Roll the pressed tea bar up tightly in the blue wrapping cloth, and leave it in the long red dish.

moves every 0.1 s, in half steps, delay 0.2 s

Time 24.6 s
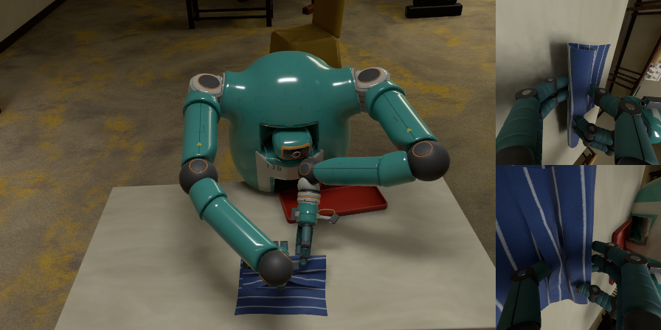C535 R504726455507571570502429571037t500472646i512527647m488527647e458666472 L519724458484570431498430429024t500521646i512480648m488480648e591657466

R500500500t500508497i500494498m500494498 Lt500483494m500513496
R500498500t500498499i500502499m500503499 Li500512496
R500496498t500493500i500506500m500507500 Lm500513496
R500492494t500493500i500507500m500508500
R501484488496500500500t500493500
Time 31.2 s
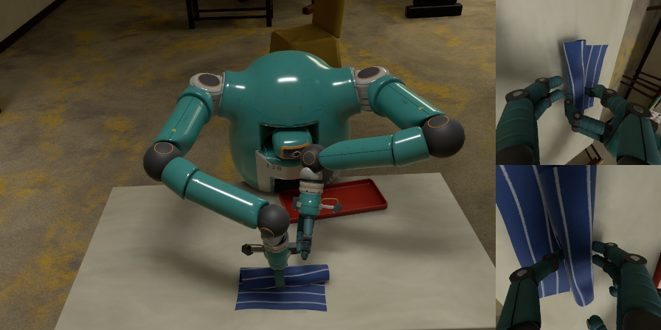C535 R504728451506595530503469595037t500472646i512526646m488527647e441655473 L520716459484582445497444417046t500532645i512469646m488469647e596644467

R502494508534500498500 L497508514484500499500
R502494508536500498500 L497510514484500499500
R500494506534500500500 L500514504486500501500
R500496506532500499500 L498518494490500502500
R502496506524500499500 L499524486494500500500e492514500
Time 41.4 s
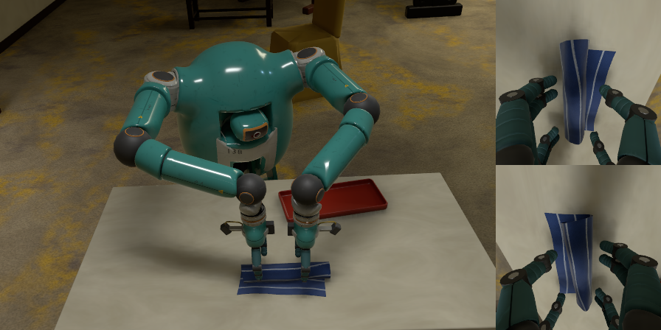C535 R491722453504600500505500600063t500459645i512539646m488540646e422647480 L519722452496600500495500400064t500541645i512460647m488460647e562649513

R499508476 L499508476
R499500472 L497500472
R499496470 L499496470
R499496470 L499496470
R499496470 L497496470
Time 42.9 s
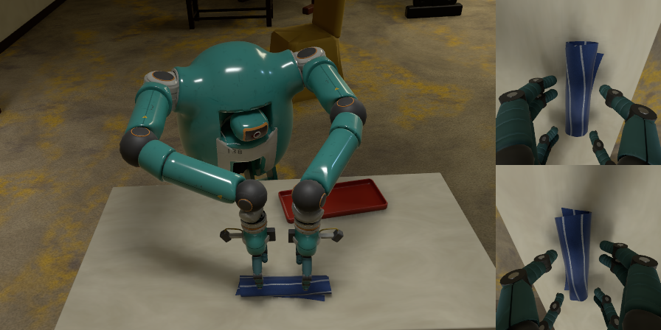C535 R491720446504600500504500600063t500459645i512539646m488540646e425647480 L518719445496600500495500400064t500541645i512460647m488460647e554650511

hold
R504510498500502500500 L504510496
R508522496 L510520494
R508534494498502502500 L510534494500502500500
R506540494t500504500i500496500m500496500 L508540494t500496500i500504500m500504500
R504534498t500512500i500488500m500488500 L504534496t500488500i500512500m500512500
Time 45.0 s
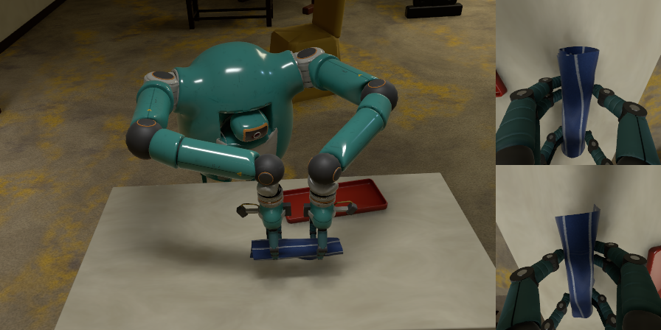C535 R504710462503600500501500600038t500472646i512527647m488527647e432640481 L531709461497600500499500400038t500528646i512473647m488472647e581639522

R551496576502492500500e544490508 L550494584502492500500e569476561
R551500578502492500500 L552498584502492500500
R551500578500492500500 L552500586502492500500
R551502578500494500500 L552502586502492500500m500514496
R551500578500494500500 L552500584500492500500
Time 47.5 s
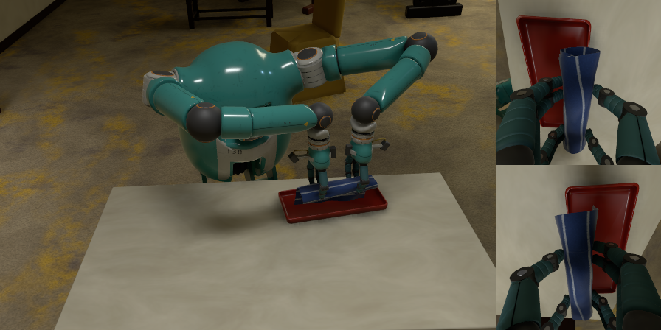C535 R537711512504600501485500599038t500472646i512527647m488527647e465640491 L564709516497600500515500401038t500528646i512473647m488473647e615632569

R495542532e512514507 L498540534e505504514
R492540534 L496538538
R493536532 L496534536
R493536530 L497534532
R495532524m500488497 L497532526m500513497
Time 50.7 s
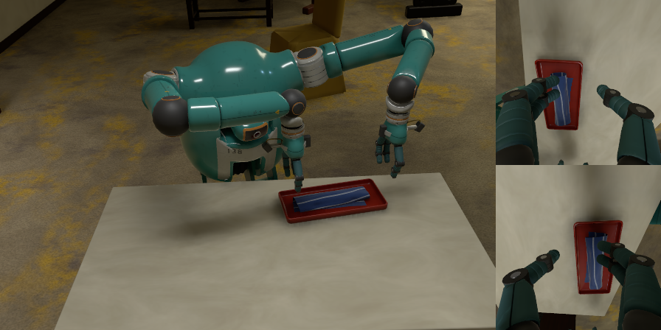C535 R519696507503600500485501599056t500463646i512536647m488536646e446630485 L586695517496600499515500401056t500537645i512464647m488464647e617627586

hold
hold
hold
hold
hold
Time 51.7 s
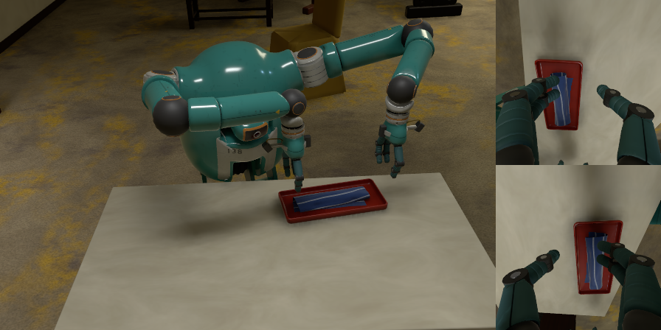C535 R519696507503600500485501599056t500463646i512536647m488536646e447630485 L586695517497600499515500401056t500537645i512464647m488464647e617627586

done
